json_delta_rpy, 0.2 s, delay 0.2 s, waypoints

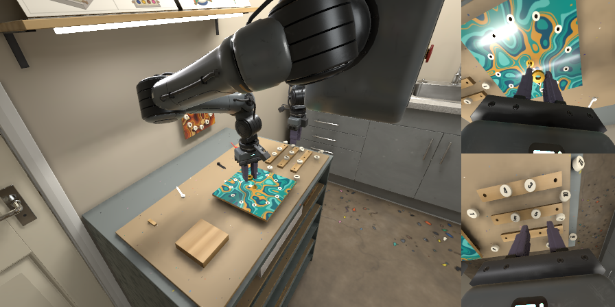R 282 -343 104, 0 0 -100, 1 -100 0, 36. L 305 14 108, 1 0 -100, 50 86 0, 25. Base. Camera -86 584 633, 55 -66 -52, -79 -61 -7

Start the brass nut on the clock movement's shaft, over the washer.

{"right": {"position": {"x": 1.1, "y": -0.2, "z": 0.2}}, "left": {"position": {"x": -10.6, "y": -15.2, "z": -3.0}, "rotation": {"roll": -0.5, "pitch": 0.2, "yaw": 11.0}, "grip": 0.00}, "base": {"forward": -0.1, "left": 0.4, "turn_left": 0.0}}
